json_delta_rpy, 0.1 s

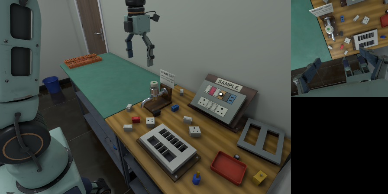R 484 138 323, 0 -1 -100, 1 -100 1, 138. Base. Camera 130 -399 560, 48 68 -55, 80 -60 -4

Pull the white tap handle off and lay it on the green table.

{"arm": {"position": {"x": 2.5, "y": 4.7, "z": -5.7}}}
